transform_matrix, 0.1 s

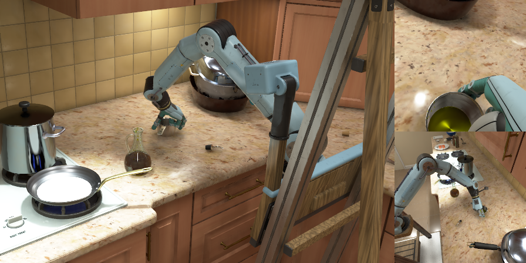R 865 -44 945, 34 1 -94, -24 -97 -10, 96, tips 15 -9 124, 24 102 125, 6 102 125, -10 40 66, -22 40 58. Camera -617 1159 1810, 67 -62 -42, -66 -75 6
matrix: 0.909 -0.243 0.338 0.865 -0.261 -0.965 0.008 -0.044 0.324 -0.095 -0.941 0.945; gripper: 0.096; thumb: 0.015 -0.009 0.124; index: 0.024 0.102 0.125; middle: 0.006 0.102 0.125; ring: -0.010 0.040 0.066; little: -0.022 0.040 0.058

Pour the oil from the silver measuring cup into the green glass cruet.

matrix: 0.910 -0.241 0.338 0.865 -0.259 -0.966 0.008 -0.045 0.324 -0.095 -0.941 0.944; ring: -0.010 0.041 0.068; little: -0.021 0.040 0.059
